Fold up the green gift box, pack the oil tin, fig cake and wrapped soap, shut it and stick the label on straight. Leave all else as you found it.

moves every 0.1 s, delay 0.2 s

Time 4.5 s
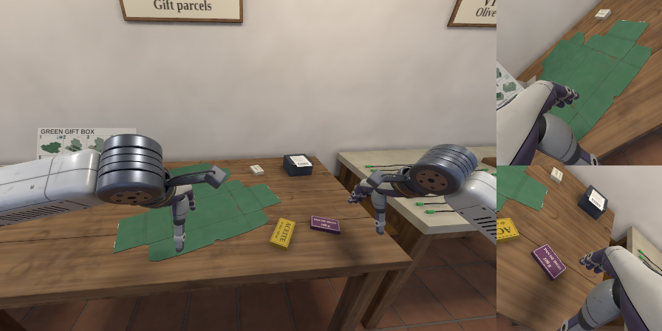C528 R580589349500600500492500600096t515488623i521606624m504606625r487607622l472604602e631580269 L465578329500600500508500400096t515512623i521394624m504394625r487393622l472396602e386544289 E495528

hold
R500498500 L500498500
R500492500e500493500 L500492500e500493500
R500485500e500484500 L500485500e500484500
R500477500e500478500 L500477500e500477500
R500473499e499476502 L500472499e500475500
R500472500e499476502 L500472500e500475500
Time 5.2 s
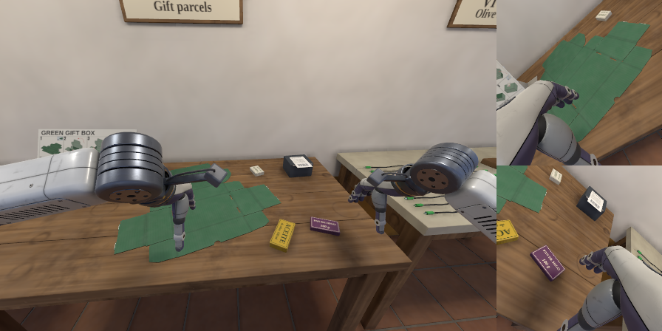C528 R580589349500600500492500600096t515488623i521606624m504606625r487607622l472604602e630580269 L465577329500600500508500400096t515512623i521394624m504394625r487393622l472396602e386544289 E495528

R500474500e500476501 L500474500e500475500
R500477500e500477500 L500477500e500477500
R500478500e500477500 L500478500e500478500
R500478500e500477500 L500478500e500478500
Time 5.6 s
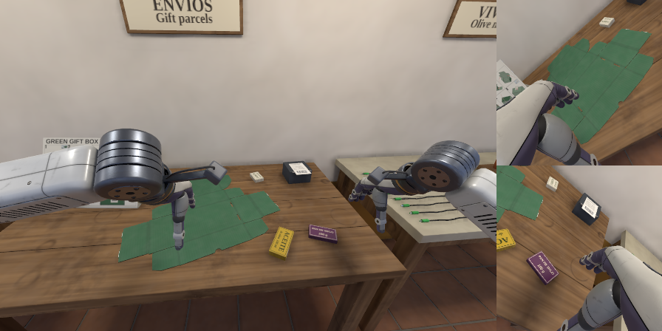C528 R580587349500600500492500600096t515488623i521606624m504606625r487607622l472604602e630580270 L465576329500600500508500400096t515512623i521394624m504394625r487393622l472396602e386543289 E495528

R500477500e500477500 L500478500e500477500
R500477500e500477500 L500477500e500477500
R500478500e500478500 L500478500e500478500
R500481500e500479499 L500481500e500480500
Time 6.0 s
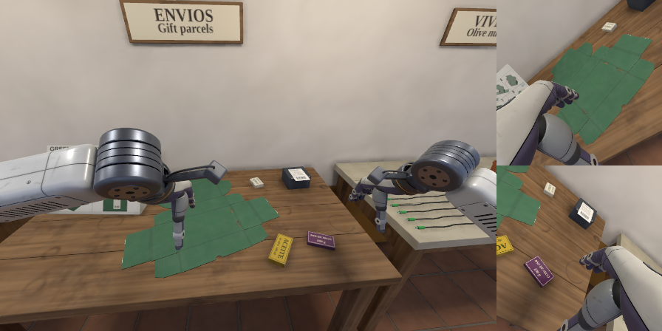C528 R580587349500600500492500600096t515488623i521606624m504606625r487607622l472604602e630578270 L465576329500600500508500400096t515512623i521394624m504394625r487393622l472396602e386542289 E495528

R500485500e501479497 L500486501e499482500
R500493500e501487497 L500493500
hold
hold
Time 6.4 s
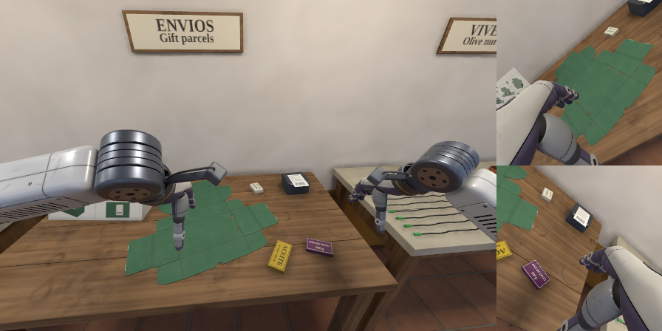C528 R580588349500600500492500600096t515488623i521606624m504606625r487607622l472604602e630580270 L465577329500600500508500400096t515512623i521394624m504394625r487393622l472396602e386544289 E495528

hold
hold
hold
B502500504
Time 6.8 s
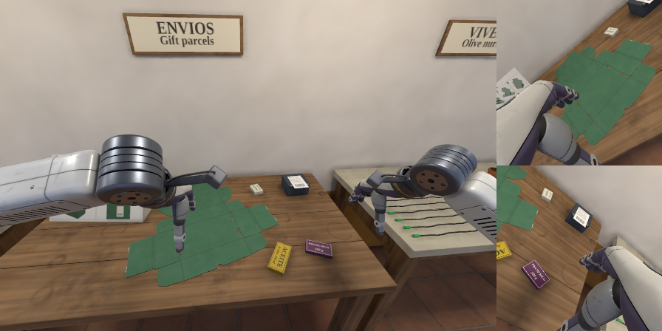C528 R580589349500600500492500600096t515488623i521606624m504606625r487607622l472604602e631580269 L465578329500600500508500400096t515512623i521394624m504394625r487393622l472396602e386544289 E495528

B506500515
B513500530
B520500545
B526499558
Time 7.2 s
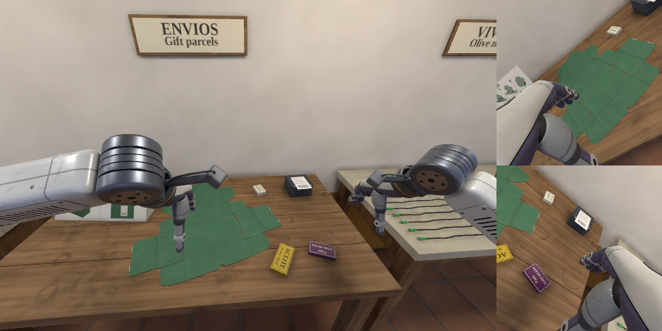C528 R580589349500600500492500600096t515488623i521606624m504606625r487607622l472604602e631580268 L465577329500600500508500400096t515512623i521394624m504394625r487393622l472396602e386544290 E495528

B530497567
B531496572
B531495573
B529493569
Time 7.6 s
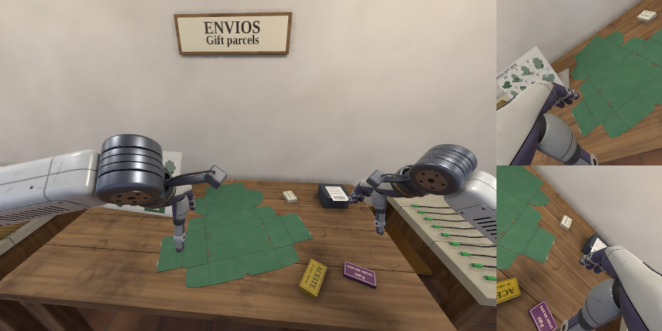C528 R580589349500600500492500600096t515488623i521606624m504606625r487607622l472604602e632580264 L465578329500600500508500400096t515512623i521394624m504394625r487393622l472396602e388544290 E495528

B526492561
B521493551
B515495537
B508496522
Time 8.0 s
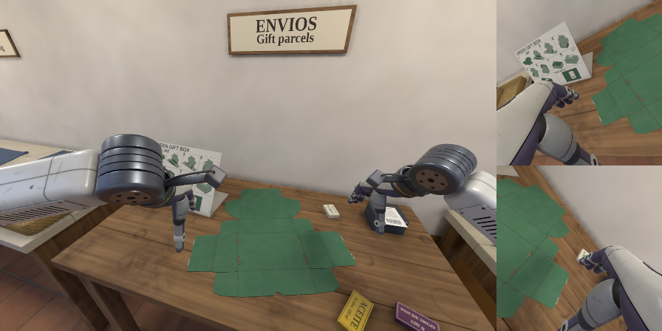C528 R580589349500600500492500600096t515488623i521606624m504606625r487607622l472604602e631580266 L465578329500600500508500400096t515512623i521394624m504394625r487393622l472396602e387544289 E495528

hold
hold
hold
hold
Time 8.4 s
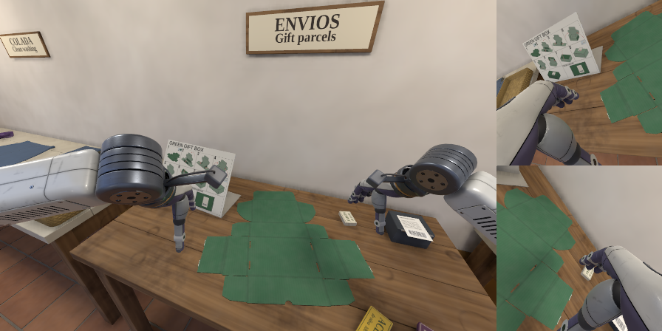C528 R580589349500600500492500600096t515488623i521606624m504606625r487607622l472604602e631580269 L465578329500600500508500400096t515512623i521394624m504394625r487393622l472396602e386544289 E495528

hold
hold
hold
hold
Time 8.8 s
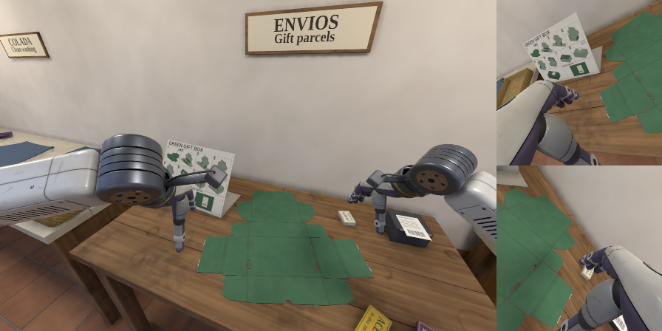C528 R580589349500600500492500600096t515488623i521606624m504606625r487607622l472604602e631580269 L465578329500600500508500400096t515512623i521394624m504394625r487393622l472396602e386544289 E495528

hold
hold
E499507
E497527
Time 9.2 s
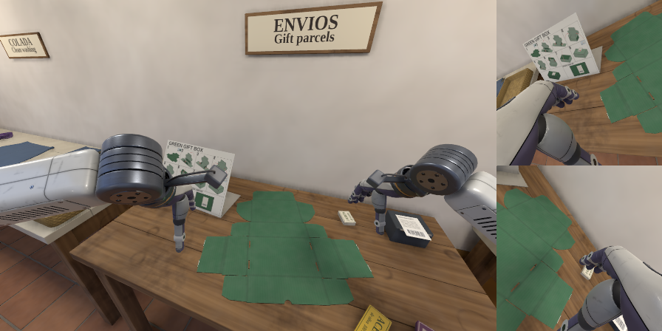C528 R580589349500600500492500600096t515488623i521606624m504606625r487607622l472604602e631580269 L465578329500600500508500400096t515512623i521394624m504394625r487393622l472396602e386544289 E495528

E494552
E492567
E493559
hold
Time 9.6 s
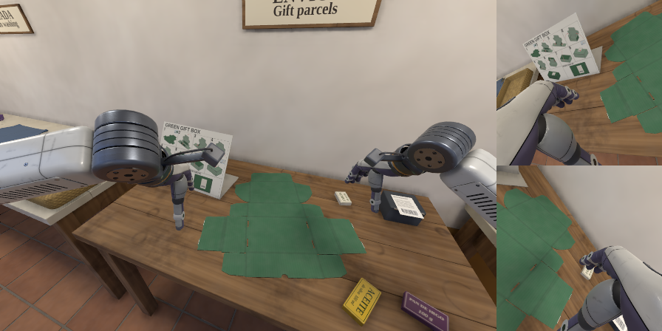C537 R577585351500600500490500599096t515488623i521606624m504606625r487607622l472604602e630576273 L463574329500600500510500401096t515512623i521394624m504394625r487393622l472396602e385540288 E494537

hold
hold
hold
hold
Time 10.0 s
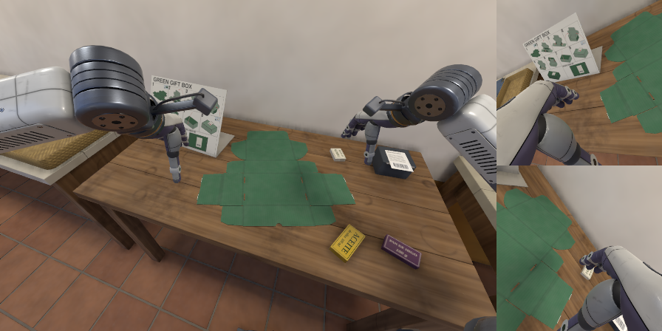C545 R576583354500600500488500599096t515488623i521606624m504606625r487607622l472604602e629573276 L462571330500600500512500401096t515512623i521394624m504394625r487393622l472396602e384538287 E493545

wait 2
Lt505497501i500497499m500499500
Lt534476501i501487494m500492499r500497499
Lt557446489i503478488m500478495r499488496l498496497
Lt553420469i505469477m500465486r497476488l494493495
Lt515412454i504475479m500469484r496473484l491487489
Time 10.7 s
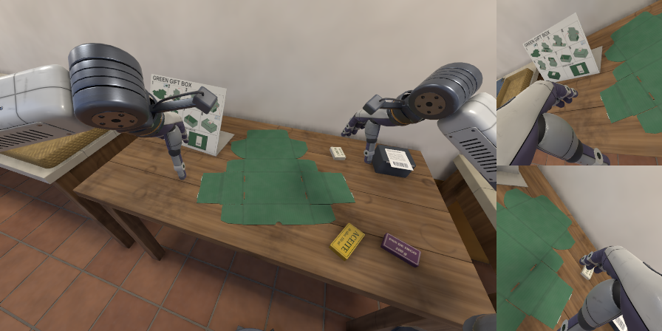C545 R575583354500600500488500599096t515488623i521606624m504606625r487607622l472604602e629573277 L462571330500600500512500401096t536500625i522387621m504389625r487391621l472395602e384538287 E493545

Lt484434462m500480487r497481487l490485486
Lt477465480i501494493m500490491r498488490l494489489
Lt489491496i501499499m501497496
Lt497503506i502503503m501524515r500507505l499498498
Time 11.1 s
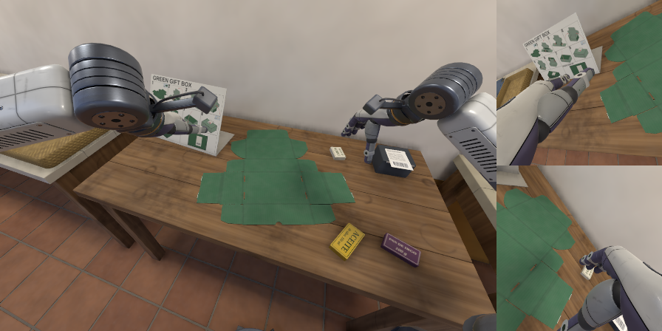C545 R575583354500600500488500599096t515488623i521606624m504606625r487607622l472604602e629573277 L462571330500600500512500401032t566404578i526361603m504352608r484362605l463384593e384537287 E493545

Lt493511513i503513511m501580515r503554520l502521512
Lt484516515i503518513m501604475r506595496l510564507
Lt475518512i501523513m501578441r506588454l516579475
Lt482512505i500515507r504548442l512554453
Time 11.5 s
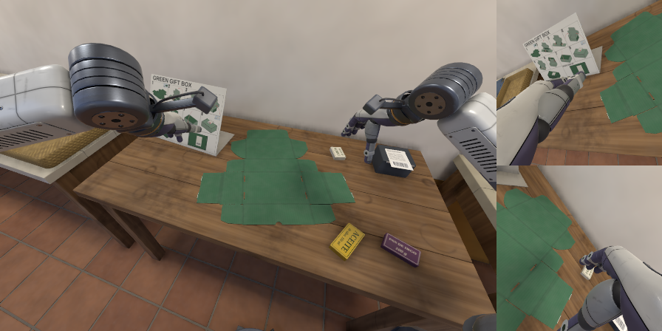C545 R575583354500600500488500599096t515488623i521606624m504606625r487607622l472604602e629573277 L462571330500600500512500401002t555406586i528371611m505406626r485393620l463394600e384538287 E493545

Li500507502m500503476l507517458
Li500504501m500500494l503500481
Lt499502501i501497498m500499498r500499494l501499494
L500500501t499501500i501496497
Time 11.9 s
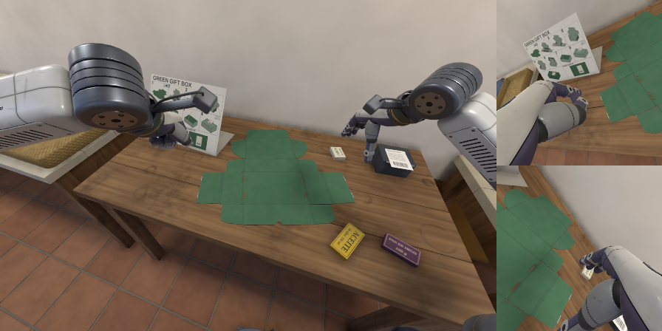C545 R575583354500600500488500599096t515488623i521606624m504606625r487607622l472604602e629573277 L462571330500600500512500401000t534420594i528393624m506460566r490463564l477463558e384538287 E493545

L503501504500501499500t500501500i501495497r500500498
L507502510501502497500t499500499i501496497r500500499e503509505
L512504518501504495500i500496497e506517509
L515507525501505494500i500496497e508525512
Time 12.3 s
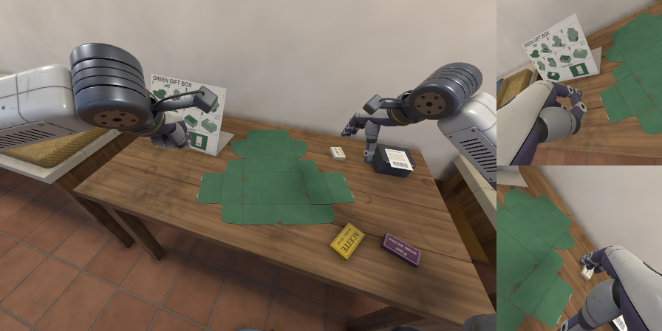C545 R575583354500600500488500599096t515488623i521606624m504606625r487607622l472604602e629573277 L462571331501600500511500401000t533422595i528394624m506459564r490463560l478463555e384538288 E493545

L518511532502506492500i500496497e510532513
L519514537503506491500i501496497e511537513
L518518542504506490500i501496497e514544512
L515522545504505490500i501496497e514548509
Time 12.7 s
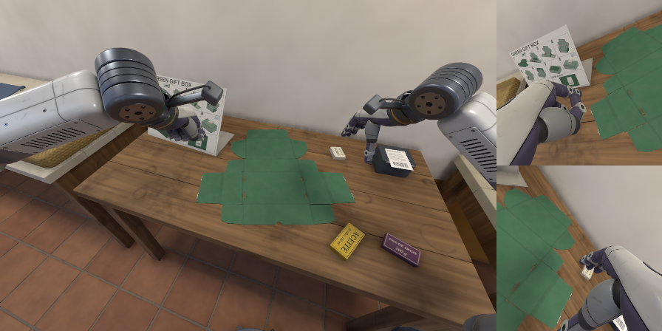C545 R575583354500600500488500599096t515488623i521606624m504606625r487607622l472604602e629573276 L469574341510599501504501400000t532422594i528394624m506459564r490463559l478463555e387546292 E493545

L512529546504504490500i501496497e516552506
L507535546504502491500i500496497e518555502
L502543543504500492500i500496497e518557497
L497548539503499494500i500496497e518555493
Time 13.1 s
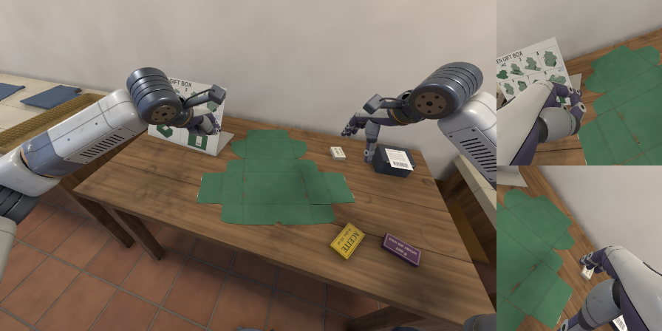C545 R575583354500600500488500599096t515488623i521606624m504606625r487607622l472604602e629573277 L475583359523597504498505400000t532422594i528394624m506459564r490463559l478463555e393564296 E493545

L493552534502498496500i501496497e518551490
L491552527502498497500i501496497e517546488
L490549520501497498500i501496497e514539486
L490544513i501496497e512532487
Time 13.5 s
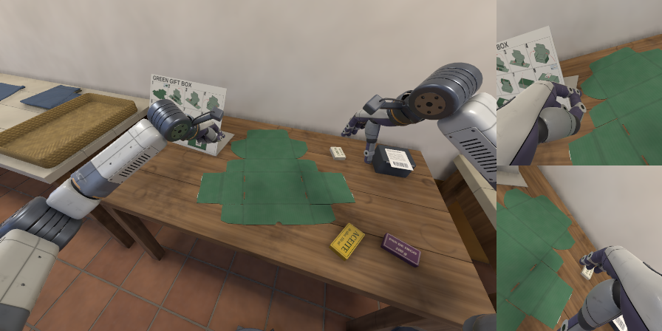C545 R576583354500600500488500599096t515488623i521606624m504606625r487607622l472604602e629573276 L474602374530595507499508400000t532422594i528394624m506459564r490463559l478463555e400585294 E493545

L492534509500498500500e509523490
L494522505i500496497e506515493
L498510502i500496497
L499503500i500496497
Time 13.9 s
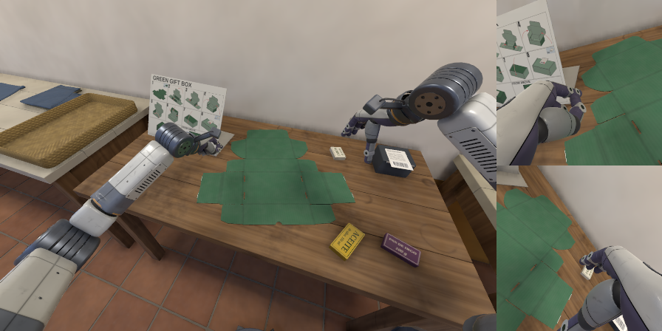C545 R576583354500600500488500599096t515488623i521606624m504606625r487607622l472604602e629573276 L471618379531595508502508400000t532422594i528394624m506459564r490463559l478463555e405598289 E493545

Li501496497
Li501496497
Li501496497
Rt502501500i500501500
Rt524515503i501509496m500505499r500501500 Li500496497
Rt552545494i502520490m500517497r499510496l499503498 Li500496497
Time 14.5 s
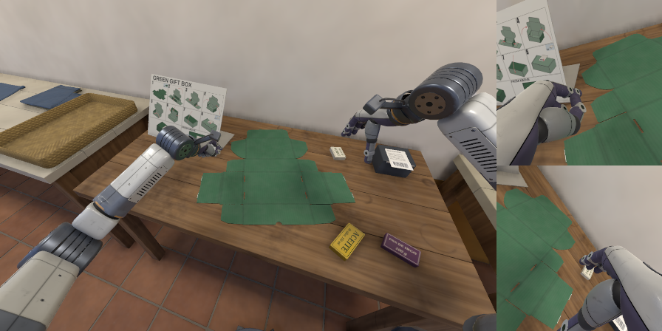C545 R575583354500600500488500599096t515488623i521606624m504606625r487607622l472604602e629573276 L471620379531595508502508400000t532422594i528394624m506459564r490463559l478463555e406600288 E493545

Rt557573475i505535476m500530490r498521491l496505496 Li501496497
Rt529588456i505532475m500537481r496525487l491512490 Li501496497
Rt494573458i503518484m501528481r496525482l489518483 Li501496497
Rt480543474i501505494m501514488r497516486 Li500496497
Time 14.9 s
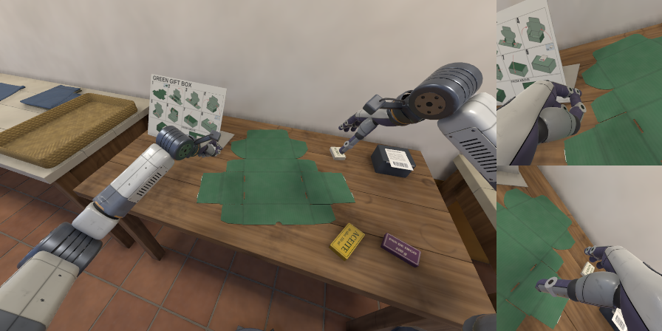C545 R575583354500600500488500599074t575543611i524632609m504630619r486622616l470606601e629573277 L471620379531595508502508400000t532422594i528394624m506459564r490463559l478463555e406600288 E493545

Rt484518490i500500499m500504496r499506495l497505495 Li500496497
Rt492503501i501494506m500487511r500496504l499502498 Li500496497
Rt492493510i502488511m500438522r502462521l501486511 Li501496497
Rt487485516i502476519m501397493r505413506l508446515 Li501496497
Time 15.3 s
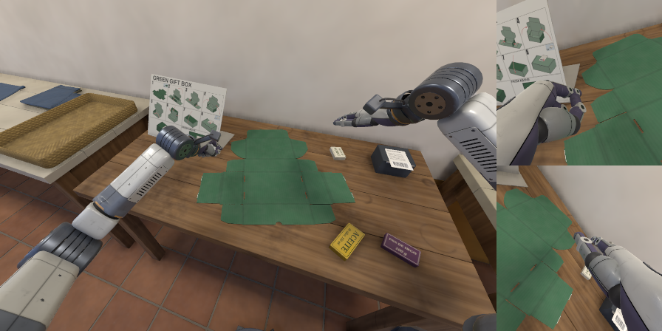C545 R575583354500600500488500599029t560601577i526641600m504648607r483640603l461620589e629573277 L470620379531595508502508400000t532422594i528394624m506459564r490463559l478463555e406600288 E493545

Rt478480514i502479514m501409449r507404462l516420487 Li501496497
Rt479486508i501486509r506439438l514435456 Li501496498
Rt487492503i500490505l511473454
Rt496497500i500493503l504497477
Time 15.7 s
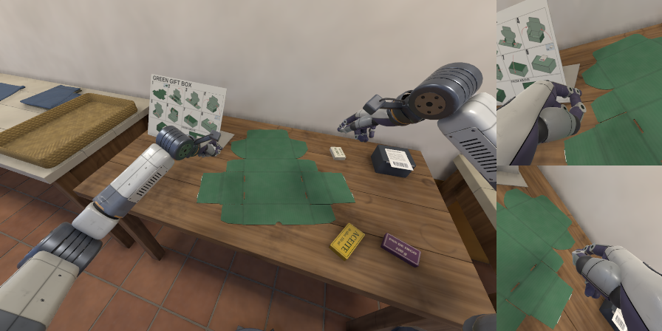C545 R575583354500600500488500599000t541584593i529618617m506541585r489541592l470547594e629573276 L470620379531595508502508400000t532422594i528394624m506459564r490463559l478463555e406600288 E493545

Rt500498501m500501494r500501495l501500494
Rl500501495
R501501502499500501500t500498500l500500498
R503503505498501502500l500500498
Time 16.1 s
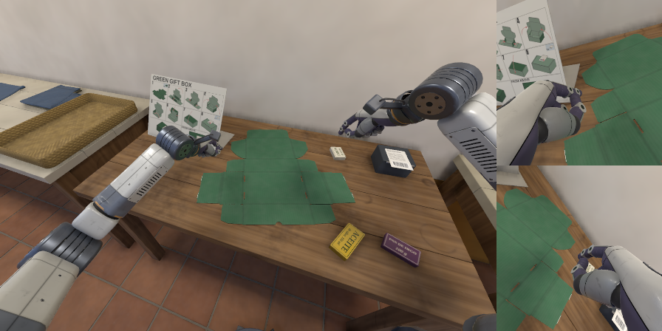C545 R575583354500600500488500599000t533579594i529610621m505540566r490537559l478536558e629573276 L471620379531595508502508400000t532422594i529394624m506459564r490463559l478463555e406600288 E493545

R506505510496502504500l500501499
R508508515494503506500l500501499
R510511519492504508500
R511515522490505509500
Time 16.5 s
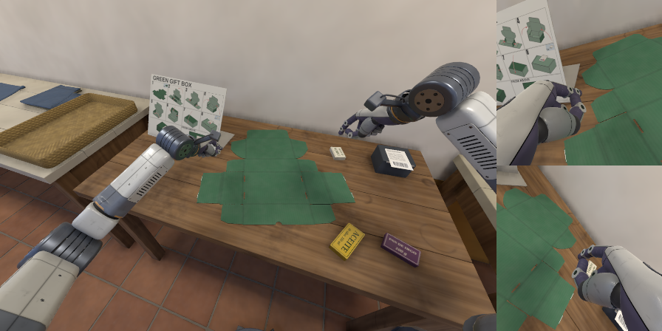C545 R577584357496600496490503599000t533578594i529610621m506540564r490537559l478537555e628574277 L471619379531595508502508400000t532422594i529394624m506459564r490463559l478463555e406600289 E493545

R513518524489505510500e490505514
R512521525488505512500e489505515
R512522525487505513500e488505516
R511525524487505514500e486506518
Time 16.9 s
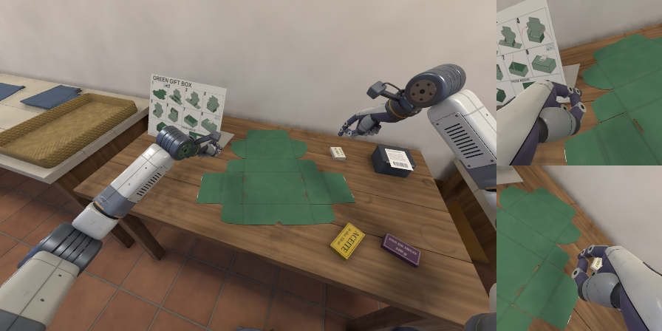C545 R581590365483597483495516599000t533578594i529610621m506540564r490537559l478538555e625577282 L471620379531595508502508400000t532422594i529394624m506459564r490463559l478463555e406600288 E493545

R509525522488505514500e485507517
R507526519488505513500e485506516
R505525517489505513500e485505516
R504523515490505512500e486503515
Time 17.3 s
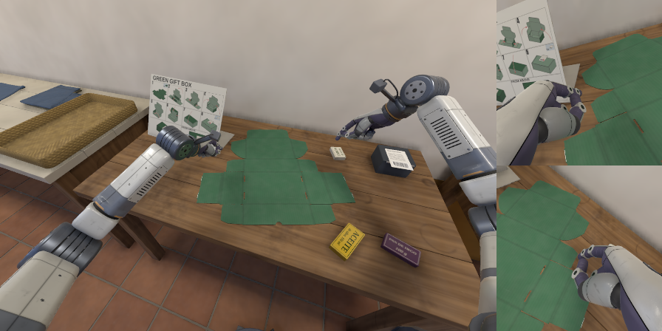C545 R584599373463587468497533594000t533578594i529610621m506540564r490537559l478538555e619579289 L471620379531595508502508400000t532422594i529394624m506459564r490463559l478463555e406600288 E493545

R503521512491504511500e487502514
R502518509492503509500e489500511
R500515507494503507500
R500511505496503505500 L500500500
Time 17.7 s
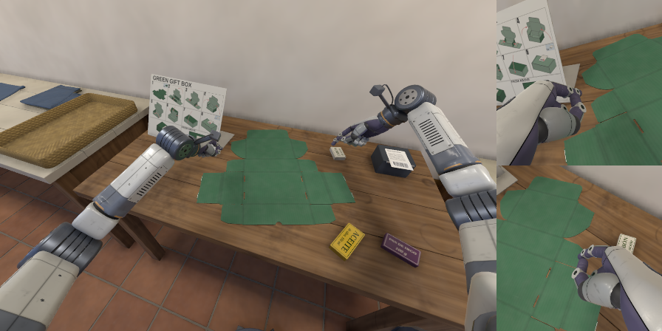C545 R585608378447575460495545589000t533578594i529610621m506540564r490537559l478538555e614580295 L471620379531595508502508400000t532422594i529394624m506459564r490463559l478463555e406600288 E493545

R500507503497502503500
R501503501
hold
hold
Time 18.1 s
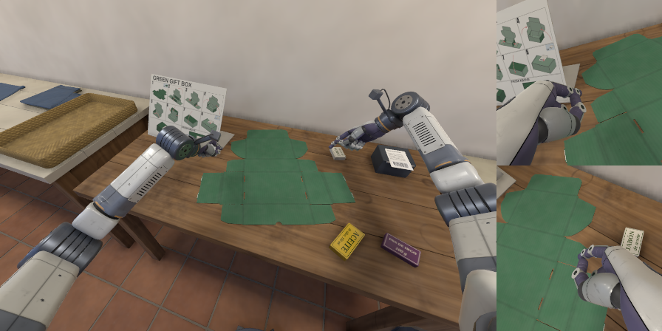C545 R585611380441568457495550587000t533578594i529610621m506540564r490537559l478538555e611581299 L471620379531595508502508400000t532422594i529394624m506459564r490463559l478463555e406600288 E493545

R500503500 L500503500
R499516500 L500516500
R499533501 L499533500
R498547501500500501500 L499547500
R499553501 L499552501
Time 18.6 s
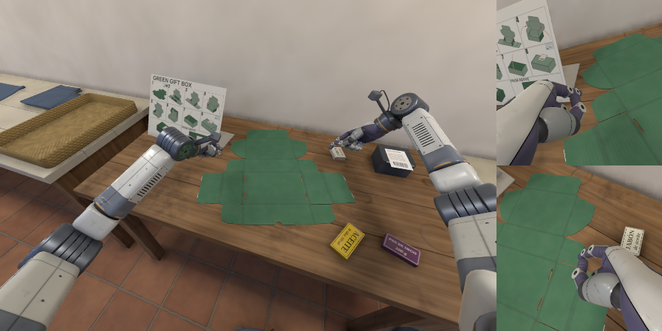C545 R585614380441569457495550587000t533578594i529610621m506540564r490537559l478538555e610582299 L471622380531595509502508400000t532422594i529394624m506459564r490463559l478463555e406601288 E493545

R499549500500501501500 L499550500
R500541499 L499541500
R500524500 L500524499
R500510500500500500500 L500509500
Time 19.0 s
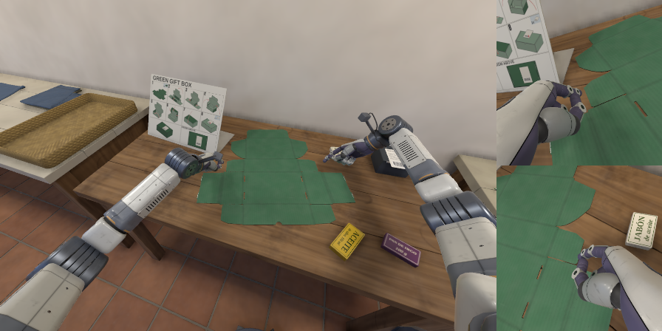C545 R584633380440568457495550586000t533578594i529610621m506540564r490537559l478538555e606588298 L470641380531595508502508400000t532422594i529394624m506459564r490463559l478463555e408607283 E493545

hold
hold
hold
R500501500 L500501500
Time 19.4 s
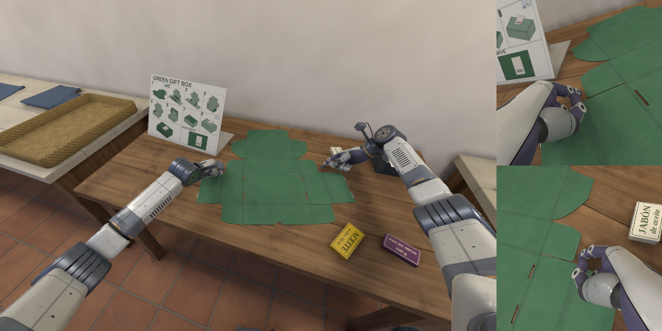C545 R584639380440567457495550586000t533578594i529610621m506540564r490537559l478538555e605590299 L470647380531595508502508400000t532422594i529394624m506459564r490463559l478463555e409610282 E493545

R499503499 L500503499
R498505499 L500505499
R498505499 L501506499
R499505500 L501505500
R499504500 L501504500
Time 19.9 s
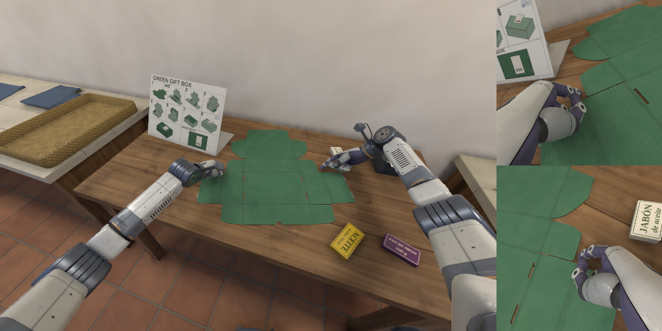C545 R584640380440567457495550586000t533578594i529610621m506540564r490537559l478538555e605591298 L470648379531595508502508400000t532422594i529394624m506459564r490463559l478463555e409610281 E493545

R499504500 L500503500i500497498
R500504500 L500504500i500496497
R500500500 L500500500i500496497
Li500496496
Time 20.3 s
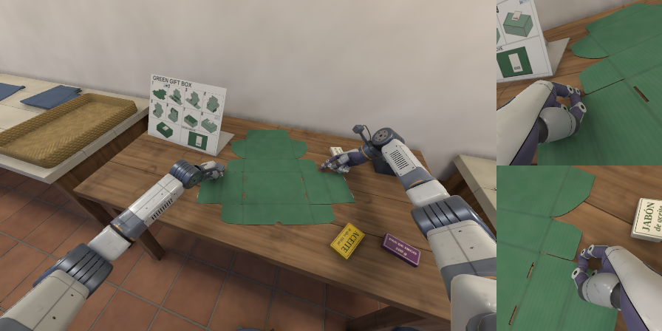C545 R584641380440568458495550587000t533578594i529609621m506540564r490537559l478538555e604591298 L470650379531595509502508400000t532422594i529393624m506459564r490463559l478463555e410611281 E493545

Ri499500500 Li500496496
Li500497496
Li500499499
Li500501501
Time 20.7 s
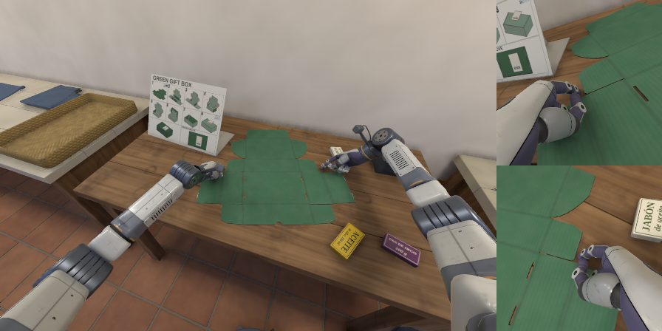C545 R584641380440568458495550587000t533578594i529609621m506540564r490537559l478538555e604591298 L470650379531595508502508400000t532422594i529391621m506459564r490463559l478463555e410611281 E493545

hold
R499500498 L501500499i500501501
R497500497499500500500i499500501 L503501497
R497500495 L504502495
R496500495499500501500 L504503495
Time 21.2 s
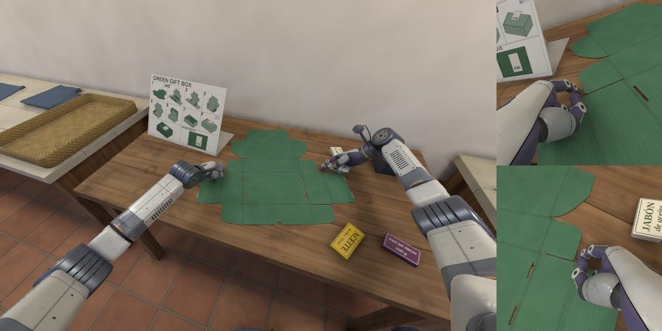C545 R584641380440568457495550586000t533578594i529610621m506540564r490537559l478538555e605591298 L470649379531595508502508400000t532422594i529390621m506459564r490463559l478463555e410611281 E493545

R492501486499499501500i500501500 L498502497
R486500475498498502500i499500500 L489501499
R480500465497497502500i499499500 L481500501
R475500459496496503500i499498500 L477500502
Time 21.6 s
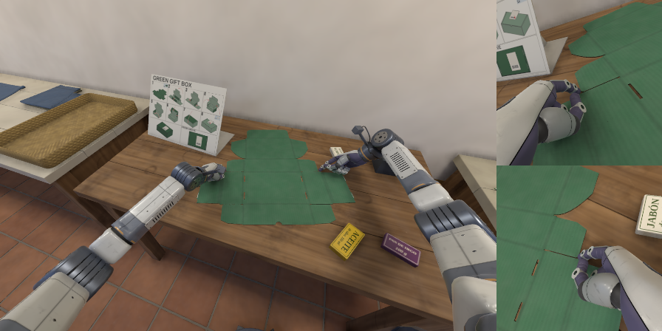C545 R581641377439567457494551586000t533578594i529611622m506540564r490537559l478538555e606593295 L471650377531595509502508400000t532422594i529390621m506459564r490463559l478463555e410611280 E493545

R470500457495496503500 L475501503
R468500456495496503500 L474501504
R466500455495496503500 L475500503
R465500455495496503500 L476500502
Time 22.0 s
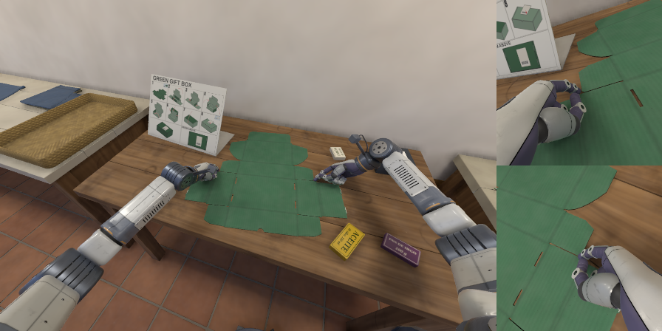C545 R572641362439563452489554584000t533578594i529610621m506540564r490537559l478538555e614597283 L463650378531595509502508400000t532422594i529390621m506459564r490463559l478463555e405610279 E493545

R466500457496496503500 L479500501
R468500459496496503500 L482501499
R472500462496497503500e509499483 L487501496i499501501
R477500465496497503500e508497486 L490501492
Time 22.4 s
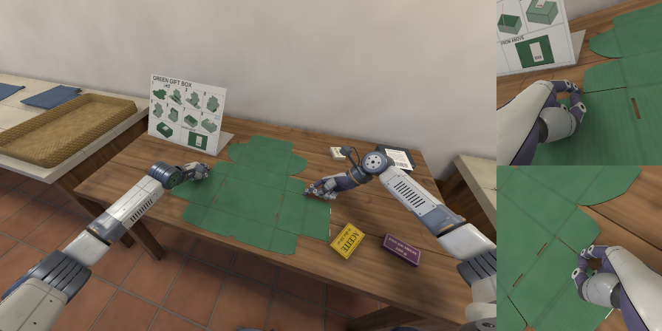C545 R557640343440558445482558580000t533578594i529610621m506540564r490537559l478538555e619599271 L453650379531595508502508400000t532422594i529390621m506459564r490463559l478463555e400608277 E493545

R483500469497497503500 L493500488
R488501473497497502500i499499501 L494500485
R494501477497498501500 L495501481i500501500
R497501480498499501500 L495501478
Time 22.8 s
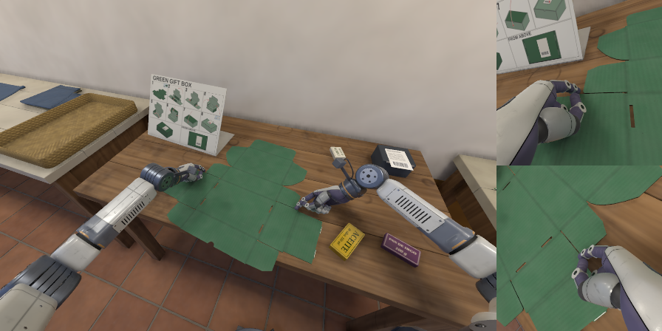C545 R549640330440554441478560577000t533578594i529610621m506540564r490537559l478538555e622598266 L449650376531595509502508400000t532422594i529389621m506459564r490463559l478463555e397608274 E493545

R499501484498499501500i499499500 L494501474e483499479
R501501487498499501500i499500500 L492500470i499503501e481498477
R500500490i499500500 L489500467e479496473
R498500492499499501500 L485500466500500500500e478495470
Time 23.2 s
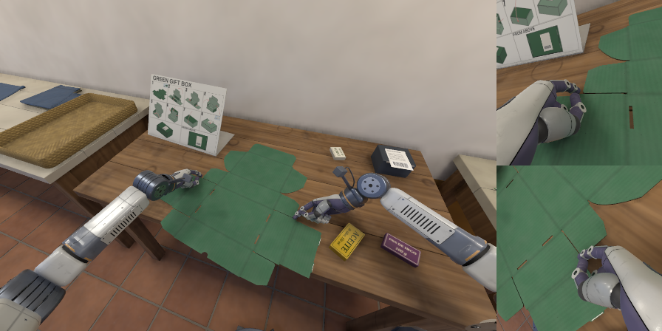C545 R547640322440551439475561575000t533578594i529610622m506540564r490537559l478538555e625596262 L447650368531595509502509400000t532422594i529389621m506459564r490463559l478463555e391609267 E493545

R494500495499498500500 L481501465
R492501498 L479501466i500502501
R493501499499499500500 L484500477
R496500500i499500499 L492500490
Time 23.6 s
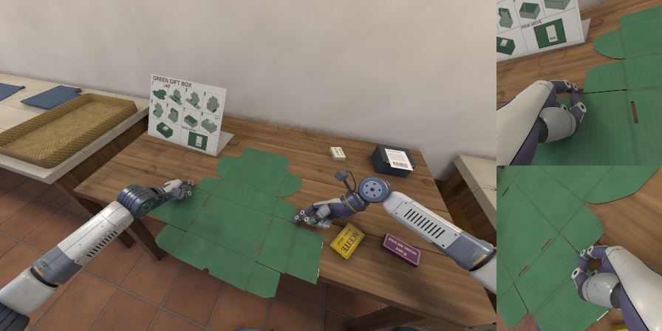C545 R546640319441550437473562574000t533578594i529609622m506540564r490537559l478538555e625596261 L440650353531595509503509400000t532422594i528390621m506459564r490463559l478463555e380606252 E493545

hold
Ri499501499
Ri499500500 L500501500
R502497500500501501500 L499498501
